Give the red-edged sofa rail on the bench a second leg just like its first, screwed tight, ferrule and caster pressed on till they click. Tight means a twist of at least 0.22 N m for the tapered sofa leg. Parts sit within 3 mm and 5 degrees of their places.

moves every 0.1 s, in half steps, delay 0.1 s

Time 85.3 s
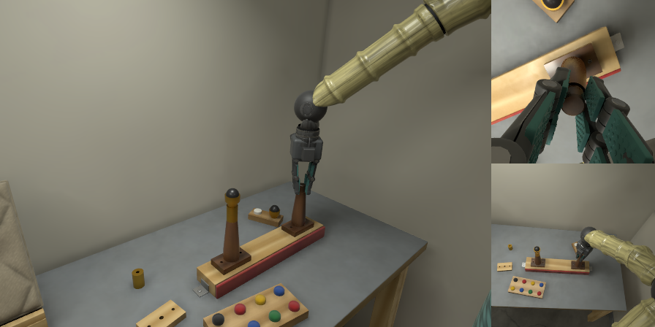C521 R541600465500600500599500489019e625467422

R499500498500606500500
R499500498500606500500
R499500498502608499500
R497500499502608499500
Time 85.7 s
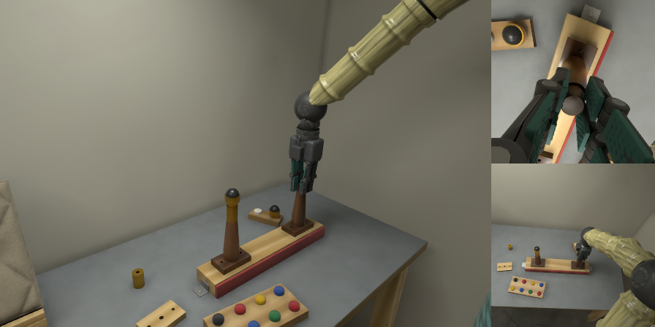C521 R541600465499600499561500421019e610458413

R497500499500606500500
R497500499500606500500
R499500498500608500500
R496500497502608499500
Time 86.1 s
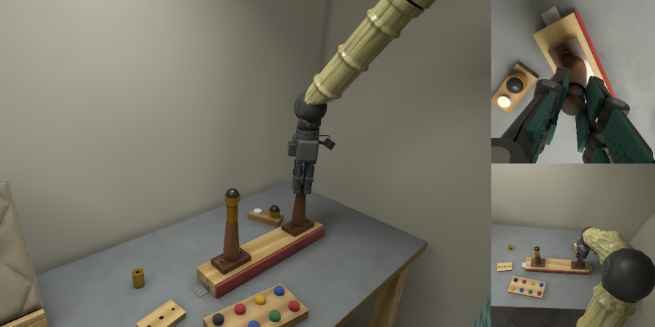C521 R541600465500600499485499401019e594453403

R496500497502606499500
R496500497501606502500
R496500497501604502500
R496500497500590500500
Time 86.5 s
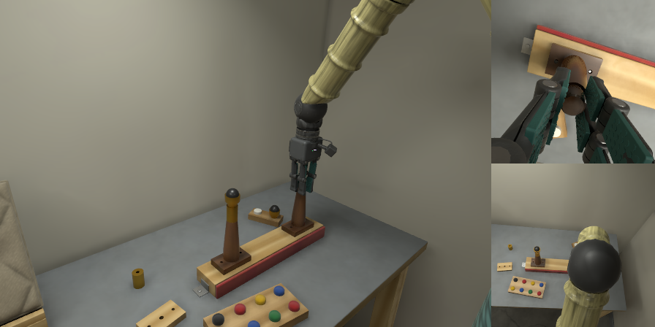C521 R541600465499600500418499442019e577452393

R496500497500572500509
R496500497500542500500
R498500496500508500500
R502500499499458498500
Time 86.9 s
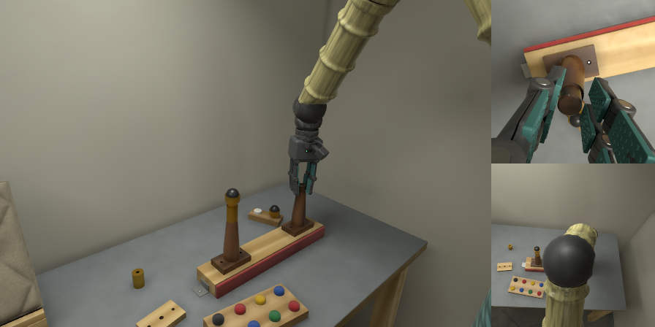C521 R541600465500600500402500483028e566454387

R503500501499416498500
R501500502500396500500
R500500500500392500500
R500498500501392497500
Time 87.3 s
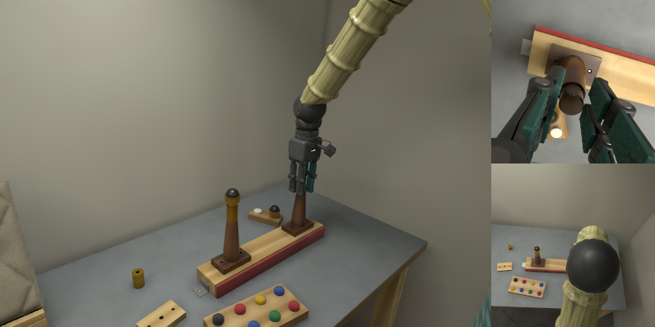C521 R541600465500600500430500429028e576452393

R500500500501394497500e570504541
R500500500500394500500
R500500500500394500500
R502500499499394498500
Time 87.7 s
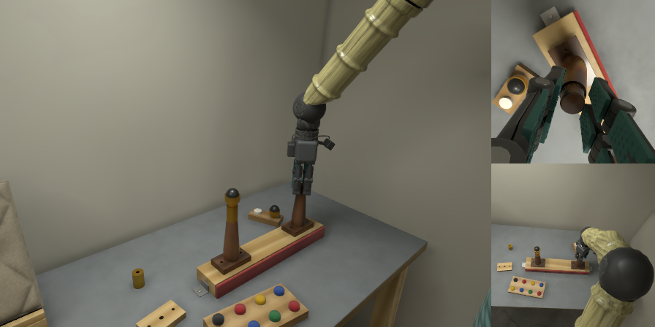C521 R541600465500600500503500400028e593453402

R499500498499394498500
R497500499500394500500
R500500500500394500500
R503500501499394498500
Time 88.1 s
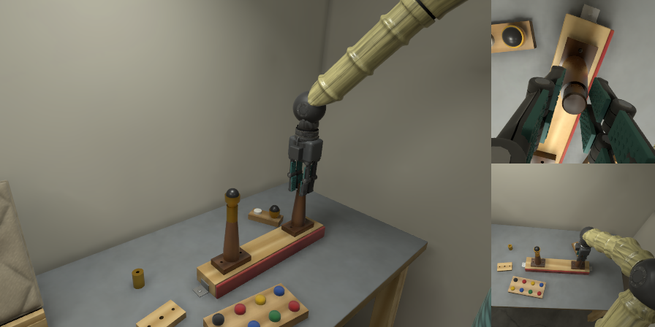C521 R541600465500600500574500432028e610458413

R502500499499394498500
R499500498499394498500
R499500498500394500500
R500500500500394500500
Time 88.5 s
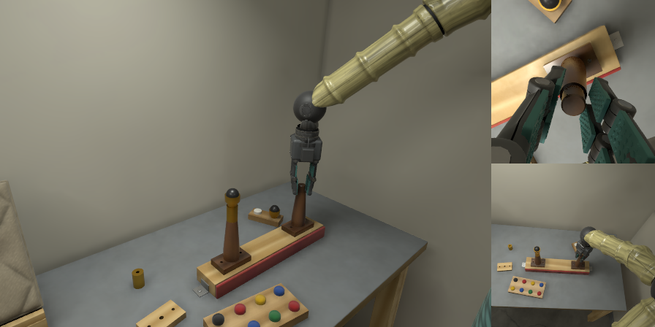C521 R541600465500600500600500506028e625467423

R500502500499396498500
R499500498499408498500
R499500498500426500489
R499500498500458500500
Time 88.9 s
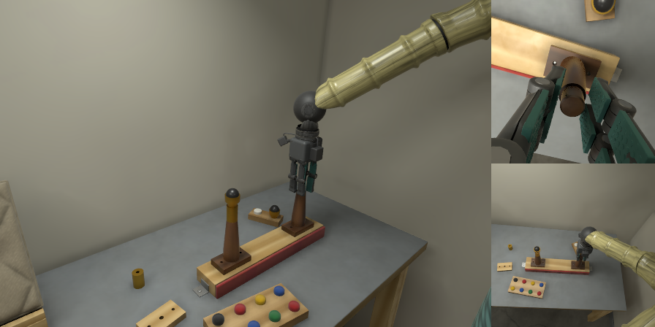C521 R541600465500600500571500571028e636477430

R499500498500484500500
hold
hold
R499502498500546500500
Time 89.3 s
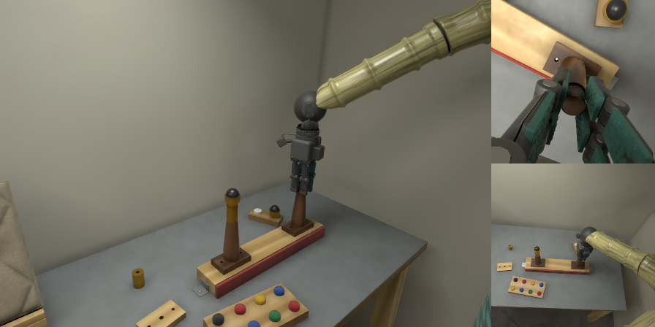C521 R541600465500600500561500580019e639480432

R499502498501590502500
R499502498501608502500
R499502498500610500500
R499502498500610500500
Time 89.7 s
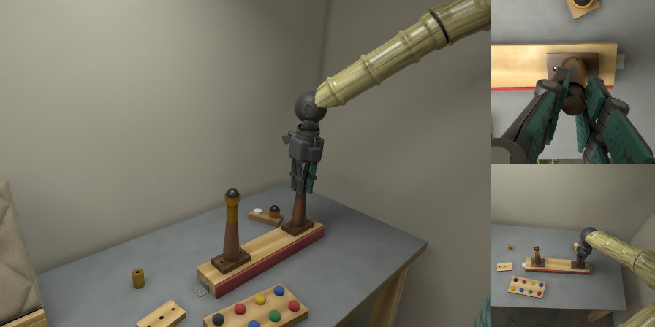C521 R541600465499600500596501530019e632473427

R499502498500610500500
R499502498500610500500
R499500498500608500500
R499500498502608499500
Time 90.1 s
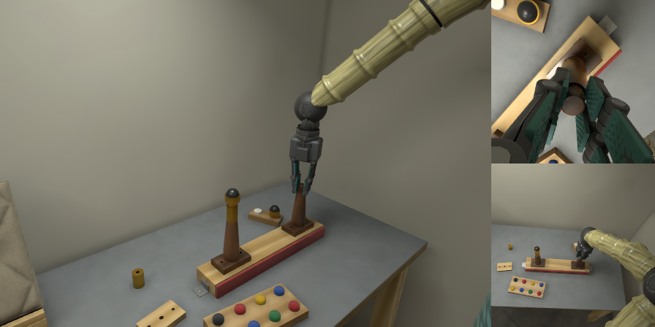C521 R541600465499600499592500460019e619463418

R499500498502608499500
R497500499500608500500
R497500499500608500500
R497500499500608500500
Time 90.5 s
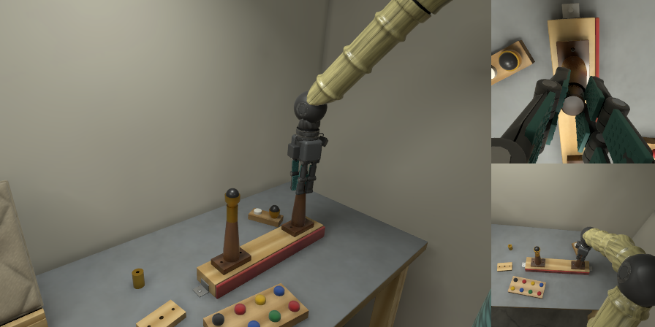C521 R541600465500600499525499403019e603456408

R497500499502608499500
R498500496502608499500
R496500497503606501500
R496500497501606502500
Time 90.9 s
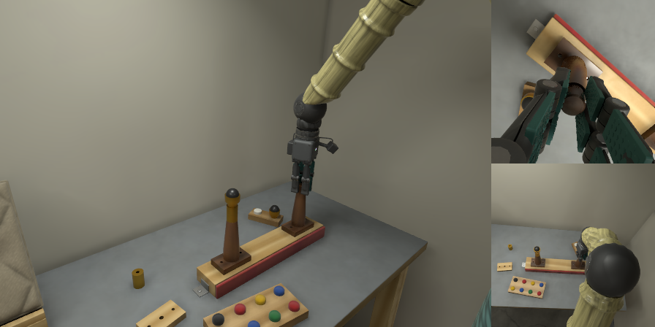C521 R541600465500600500447500415019e586453398

R496500497500604500500
R496500497500592500500
R496500497500574500497
R496500497500544500500
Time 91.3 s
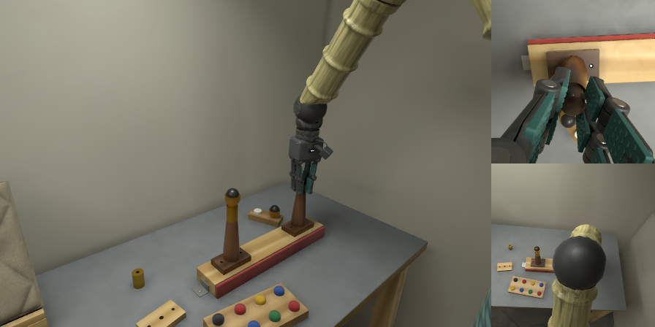C521 R541600465500600500404500471020e570453389

R496500497500518500500
hold
hold
hold
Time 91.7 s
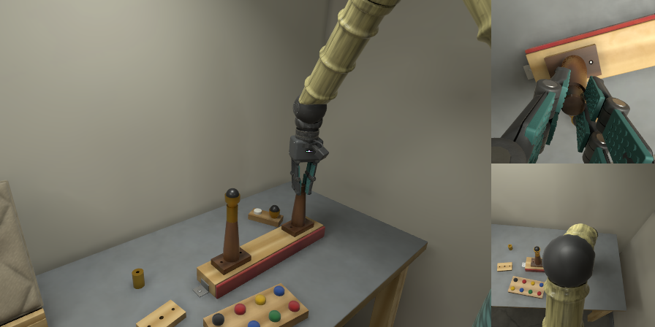C521 R541600465500600500401500485019e565454387

R496500497500498500491
R496500497500498500491
R496500497498498501491
hold
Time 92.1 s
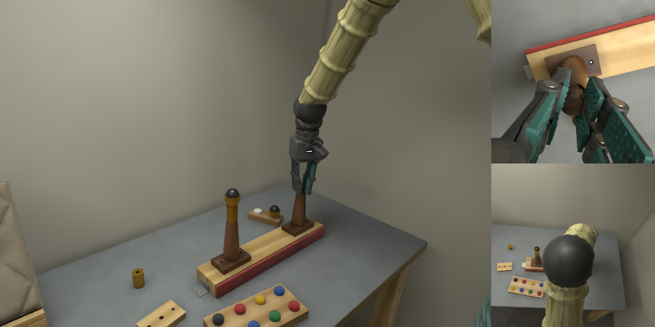C521 R541600465500600500401500485018e565454386

R496500497500500500500
R496500497500504500500
R496500497500506500500
R496500497500508500500
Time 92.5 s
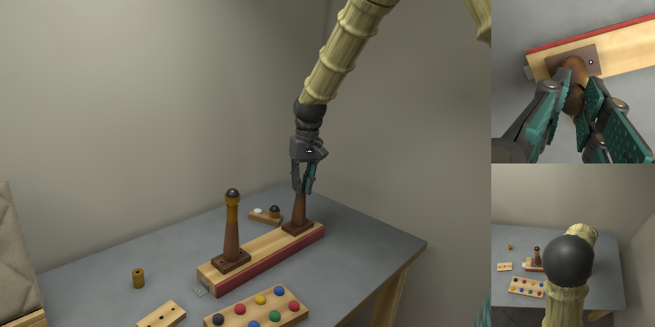C521 R541600465500600500401500486018e565454386

hold
hold
R499500498500500500500
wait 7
R500500500500500500515
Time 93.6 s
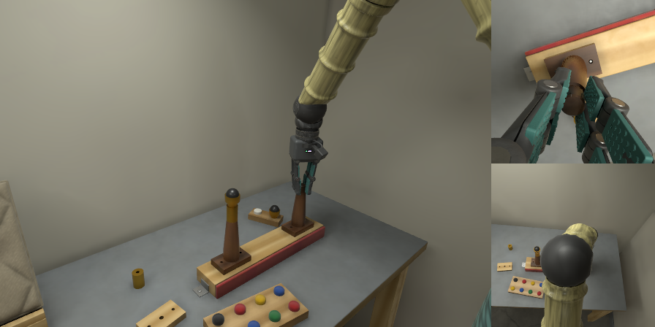C521 R541600465500600500401500489018e564454386

R499500498
R496502497
R496502497500502500500
hold
